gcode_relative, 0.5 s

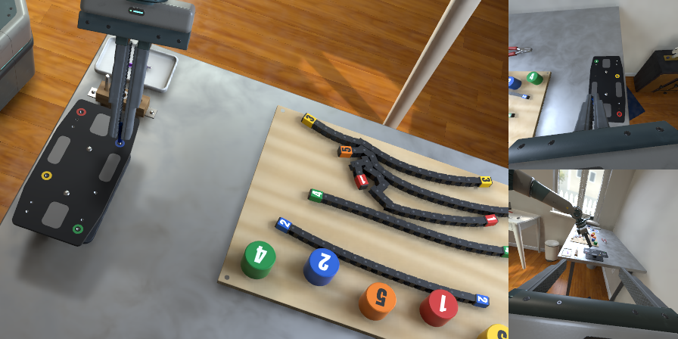R 596 -64 243, 65 70 -30, 75 -65 12, 128. L 903 297 85, 52 -23 -82, -41 -91 0, 5. Camera 1411 152 839, -45 32 -83, 31 93 19

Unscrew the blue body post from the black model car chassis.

T1 G91 G1 X0.1 Y0.2 Z0.0
T2 G91 G1 X0.2 Y-0.6 Z0.0 A0.2 B-0.2 C21.2 S0.0
